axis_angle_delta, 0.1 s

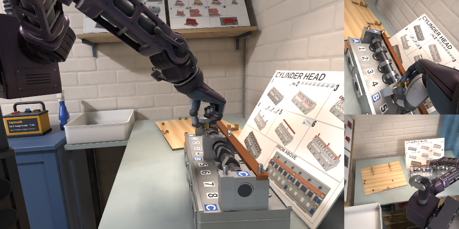R 235 -533 148, 0 0 -100, 94 -34 0, 3, tips 14 27 90, 15 48 92, 5 38 53, -8 35 47, -18 35 43. Base. Camera -203 -811 294, 74 64 -21, 65 -76 -5

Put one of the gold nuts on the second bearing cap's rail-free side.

position: 0.1 0.0 0.0; gripper: 0.0; thumb: 0.1 0.7 -0.3; index: 0.1 -0.7 -0.4; middle: 0.0 0.0 0.0; ring: 0.0 -0.1 0.1; little: 0.0 0.0 0.0
